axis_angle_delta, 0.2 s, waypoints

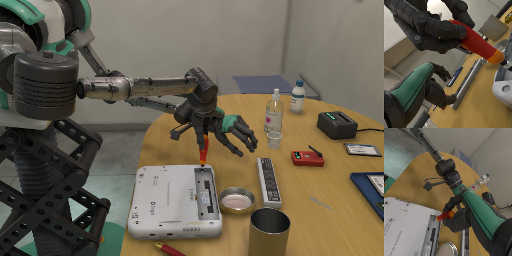R 488 -163 124, -1 -1 -100, 24 97 -1, 14, tips 11 32 124, 23 56 124, 10 64 124, -10 43 56, -22 42 51. L 618 -116 70, 68 -27 -69, -45 59 -67, 44, tips 15 -17 124, 23 -76 125, 6 -76 125, -10 -40 66, -22 -39 59. Camera 439 -1012 574, 2 90 -43, 100 -3 0

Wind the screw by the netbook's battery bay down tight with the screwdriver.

right position: 0.0 -0.4 -0.3; rotation: -0.02 -0.01 -1.00 48.1; gripper: 0.0; thumb: 0.8 2.6 -1.0; index: 0.0 -0.3 -0.1; middle: -0.4 -2.0 -0.9; ring: 0.0 0.0 0.0; little: 0.1 -0.1 0.0
left position: 0.0 0.0 0.0; rotation: 0.85 0.37 -0.37 0.8; gripper: 4.4; thumb: 0.0 0.0 0.0; index: 0.0 0.0 0.0; little: 0.0 0.0 0.0
